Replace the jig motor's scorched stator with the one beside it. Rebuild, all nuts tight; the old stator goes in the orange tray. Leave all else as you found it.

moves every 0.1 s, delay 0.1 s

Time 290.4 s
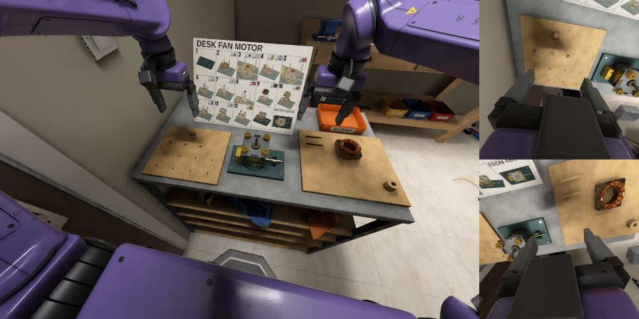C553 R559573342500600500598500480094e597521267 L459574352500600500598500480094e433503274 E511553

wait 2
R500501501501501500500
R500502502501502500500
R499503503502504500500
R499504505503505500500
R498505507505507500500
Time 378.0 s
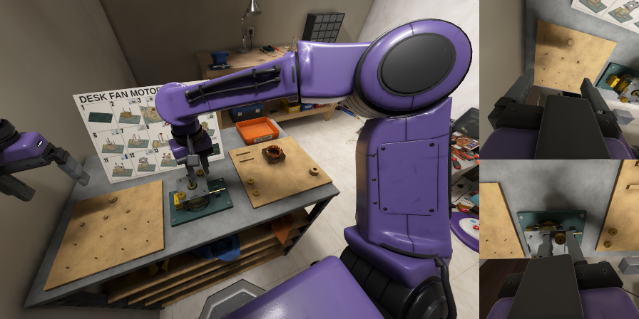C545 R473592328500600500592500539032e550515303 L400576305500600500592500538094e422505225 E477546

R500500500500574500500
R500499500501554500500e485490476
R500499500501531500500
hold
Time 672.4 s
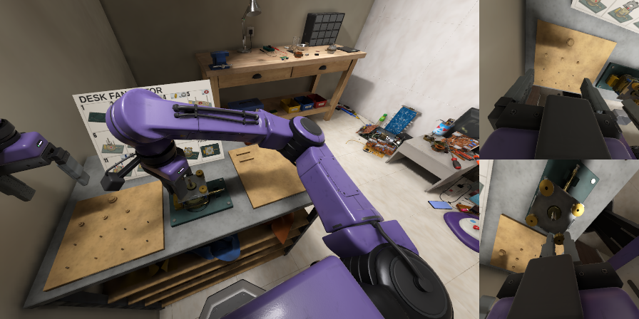C545 R464588309500600500588500453021e540561330 L400576305500600500592500538094e422505225 E477546

R500501500
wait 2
R501502500
R501503499
R501505499
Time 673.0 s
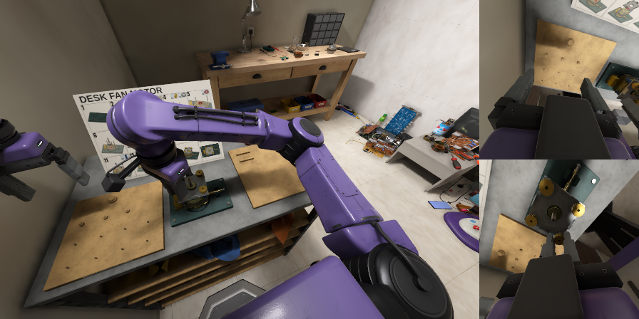C545 R464589309500600500588500453021e540561330 L400576305500600500592500538094e422505225 E477546

R500507500
R500508500
R500508500
hold
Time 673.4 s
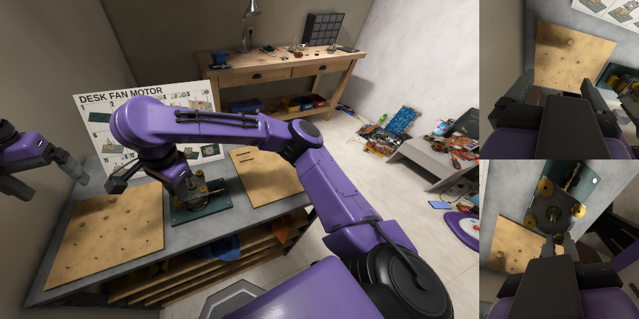C545 R464591309500600500588500453021e540563330 L400576305500600500592500538094e422505225 E477546

hold
hold
R500502500500524500500
R500502499500548500500e507480498
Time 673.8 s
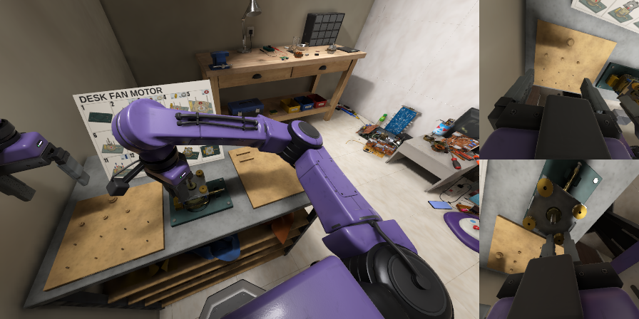C545 R464592309500600500588500453021e540564330 L400576305500600500592500538094e422505225 E477546

R500502499500568500500
R500502499500575500500
R501501500500578500500e510465492
R501501499500579500500
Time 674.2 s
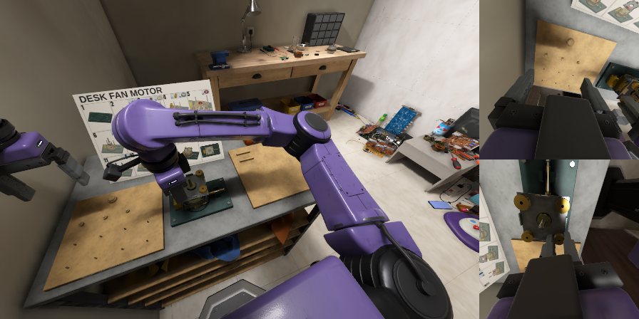C545 R464592309500600500557500417021e543556329 L400576305500600500592500538094e422505225 E477546

R501501499500580500500
R501501499499580500500e507465487
R501501499499580500500
R501501499499580500500
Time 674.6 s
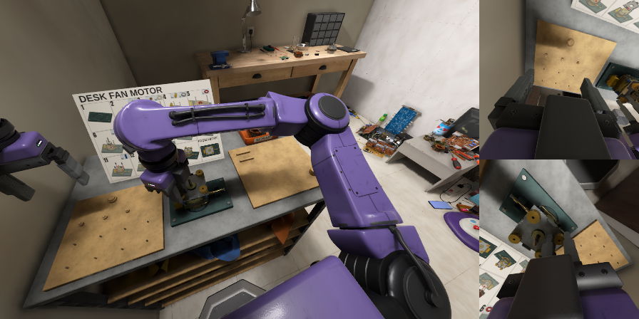C545 R464592309500600501475501403021e546544325 L400576305500600500592500539094e422505225 E477546

R501501498500580500500e503465480
R500501498500580500500
R500501498500580500500
R500501498499580500500e499468474
